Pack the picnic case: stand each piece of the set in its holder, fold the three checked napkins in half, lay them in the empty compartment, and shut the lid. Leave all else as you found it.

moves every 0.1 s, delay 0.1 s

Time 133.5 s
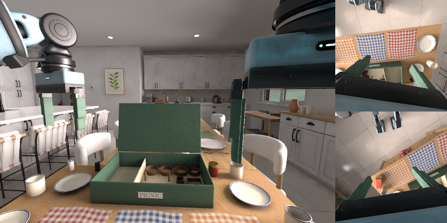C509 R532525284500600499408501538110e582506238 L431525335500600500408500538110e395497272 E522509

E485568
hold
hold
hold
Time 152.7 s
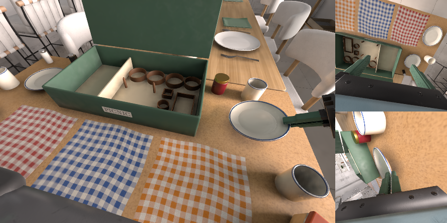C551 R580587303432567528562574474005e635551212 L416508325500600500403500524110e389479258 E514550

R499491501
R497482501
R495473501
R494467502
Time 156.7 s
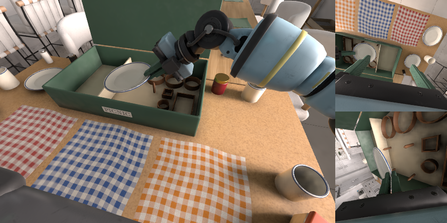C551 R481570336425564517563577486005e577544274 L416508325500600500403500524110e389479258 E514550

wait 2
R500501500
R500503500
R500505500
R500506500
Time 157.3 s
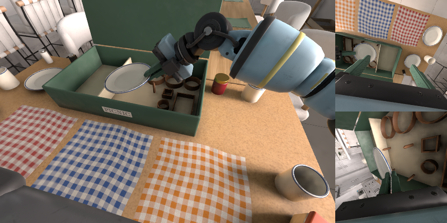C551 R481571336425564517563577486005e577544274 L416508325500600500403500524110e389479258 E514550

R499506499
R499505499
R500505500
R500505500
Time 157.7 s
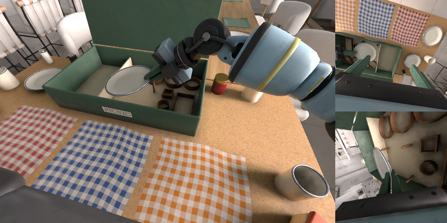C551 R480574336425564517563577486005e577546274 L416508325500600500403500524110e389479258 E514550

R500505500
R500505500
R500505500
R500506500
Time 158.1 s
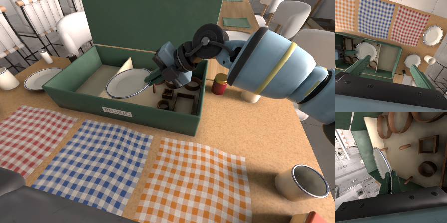C551 R480576336425564517563577486005e577547274 L416508325500600500403500524110e389479258 E514550

R500506500
R500505500
R500505500
R500505500
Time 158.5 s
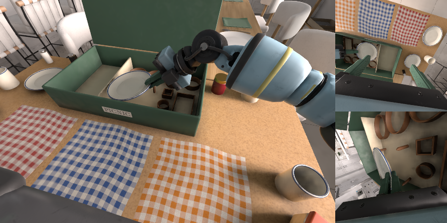C551 R480579336425564517563577486005e577548273 L416508325500600500403500524110e389479258 E514550

R500505500
R500505500
R500505500
R500505500
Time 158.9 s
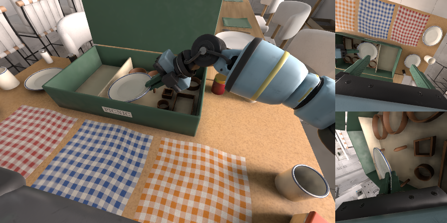C551 R480581336425564517563577486005e577550273 L416508325500600500403500524110e389479258 E514550

R500506500
R500506500
R500505500
R500505500
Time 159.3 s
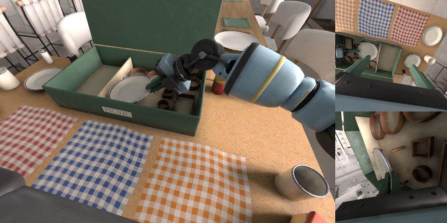C551 R480584336425564517563577486005e577551273 L416508325500600500403500524110e389479258 E514550

R500505500
R500505500
R500506500
R500506500
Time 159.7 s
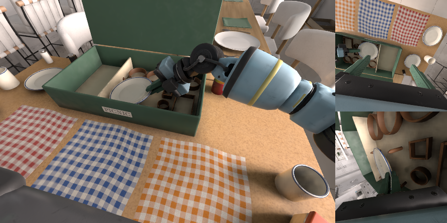C551 R480586336425564517563577486005e577553273 L416508325500600500403500524110e389479258 E514550

R500505500
R500505500
R500504500
R500503500
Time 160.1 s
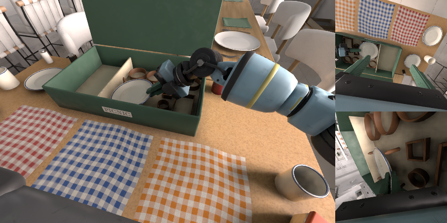C551 R480589336425564517563577486005e577554273 L416508325500600500403500524110e389479258 E514550

R500502500
R500502500
R500502500
R500502500
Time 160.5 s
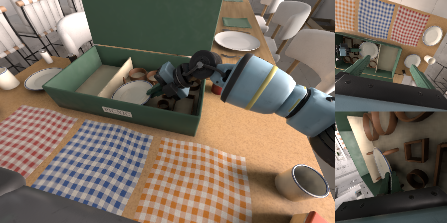C551 R480590336425564517563577486005e577555273 L416508325500600500403500524110e389479258 E514550

R500502500
hold
R500502500
R500502500
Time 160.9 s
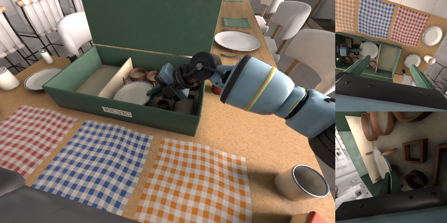C551 R480591336425564517563577486005e577555273 L416508325500600500403500524110e389479258 E514550

R500502500
R500502500
R501502500
R500502500
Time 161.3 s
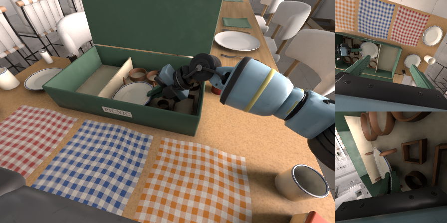C551 R480592336425564517562577486005e577556273 L416507325500600500403500524110e389479258 E514550

R500502500
hold
hold
hold
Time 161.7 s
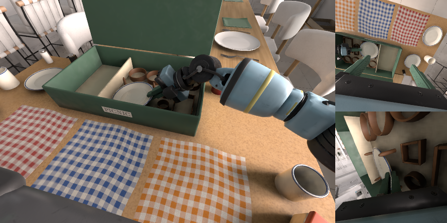C551 R480592336425563517562577486005e577557273 L416507325500600500403500524110e389479258 E514550

R500501500500500499510
R500500500500500499513
hold
R500498500
hold
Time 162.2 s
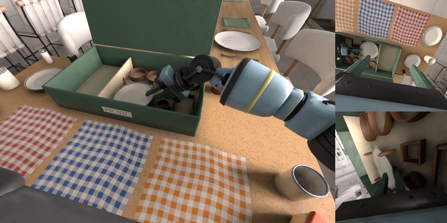C551 R480592336425564517562577486018e577556273 L416508325500600500403500524110e389479258 E514550

hold
R501499500
R502498500
R503497500
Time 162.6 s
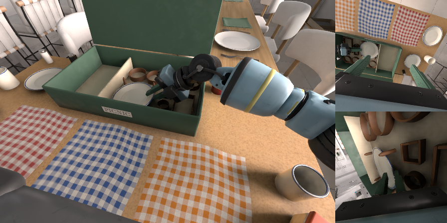C551 R481592336425564517563577486018e577556273 L416508325500600500403500524110e389479258 E514550

R503497499
R503497499
R504497499
R504497499
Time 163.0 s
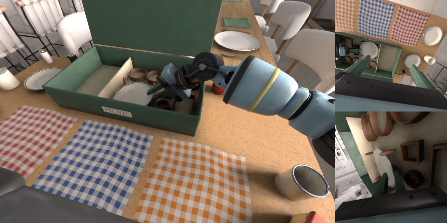C551 R482591336425564517563577486018e578555272 L416508325500600500403500524110e389479258 E514550

R504496499
R505496499
R506495499
R506491499
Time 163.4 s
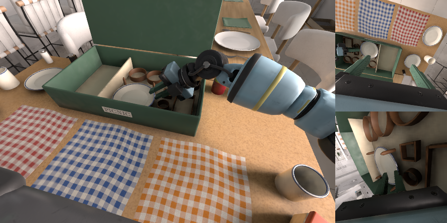C551 R484589335425564517563577486018e580555272 L416508325500600500403500524110e389479258 E514550

R506486498
R506481498
R505478499
R504476499
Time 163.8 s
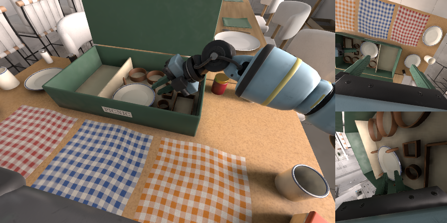C551 R487582335425564517563577486018e583552271 L416508325500600500403500524110e389479258 E514550

R502477499
R501486499
hold
hold
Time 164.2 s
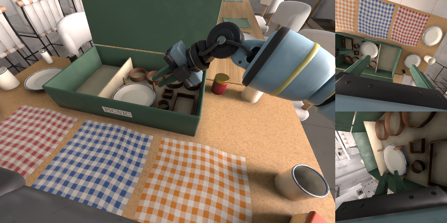C551 R488574334425564517563577486018e584547271 L416508325500600500403500524110e389479258 E514550

R505490499500500500503
R510478497500500500509
R515466496
R519461495500499500505
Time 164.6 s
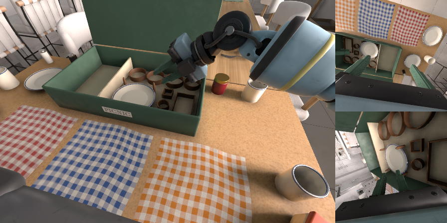C551 R491568334425564517563577486027e586545271 L416508325500600500403500524110e389479258 E514550

R525464493500499498500
R531474492501499496505
R539486491503498493500
R545495490504498491504
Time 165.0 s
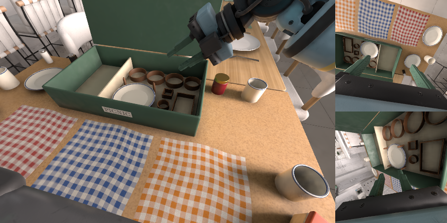C551 R503554331428567517566574488037e593537267 L416508325500600500403500524110e389479258 E514550

R548500490505498490500
R549502490505498489505e527489479
R549502490504498489500
R550501490504498489505
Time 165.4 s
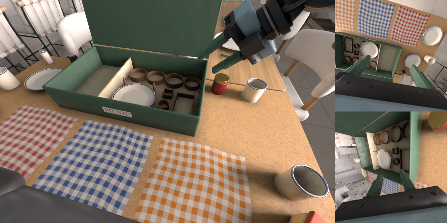C551 R525554326439576521577564495046e605533259 L416508325500600500403500524110e389479258 E514550

R549503490504497489500
R549502490505497489505
R549501490505498489500
R549500490504498489504
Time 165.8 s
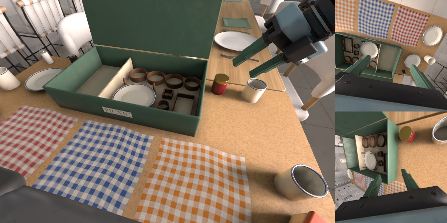C551 R547555322451584525587550503056e615531249 L416508325500600500403500524110e389479258 E514550

R550501490504498489500
R549501490505498489505
R550501490505498489500e516498475
R550501490504498489505e513497475
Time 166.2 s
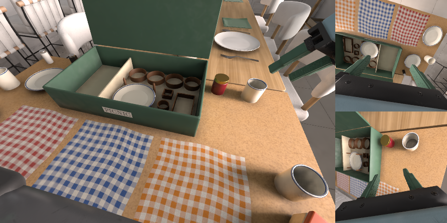C551 R569555317464589530593535509065e623531238 L416508325500600500403500524110e389479258 E514550

R550501490504498489500e513499475
R550500490505498489505
R549500491505498489500
R549500491505498489503
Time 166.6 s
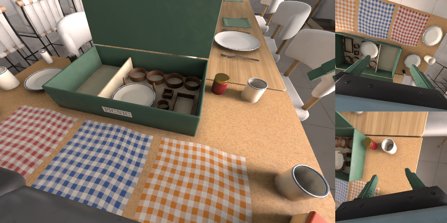C551 R591555313478591536597518514075e629530227 L416507325500600500403500524110e389479258 E514550

R545500491504498490500
R540500492503499491500
R530500494503499494500
R520500496502499496500
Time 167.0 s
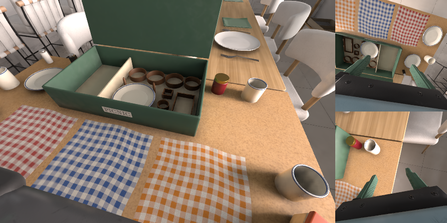C551 R610555309490591540598503517078e633532218 L416507325500600500403500524110e389479258 E514550

R510500498
R503500500500500499503
hold
hold
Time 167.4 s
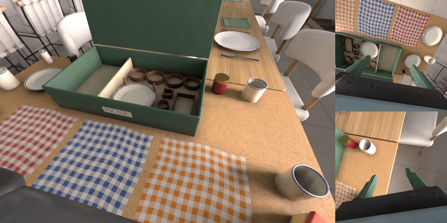C551 R614555308492591541598500518081e634533215 L416508325500600500403500524110e389479258 E514550

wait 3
L499500501501500500500
L498500503502501501500
L497501504503501502500
L496501506504502502500
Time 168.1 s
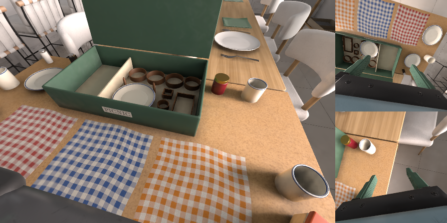C551 R614555308492591541598500518081e634533215 L416508326500600502403499525110e389479258 E514550

L493501508505502503500e500498495
L492501510507503504500e501496493
L491501511508504505500e499497493
L489500512509505506500e498498493
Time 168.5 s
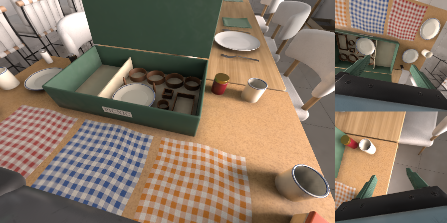C551 R614555308492591541598500518081e634533215 L413508329495599510404493528110e388478256 E514550

L487499514510505507500e499497492
L485498516511506508500e499497491
L484496517512508509500e498497490
L482495517512509511500e498497489
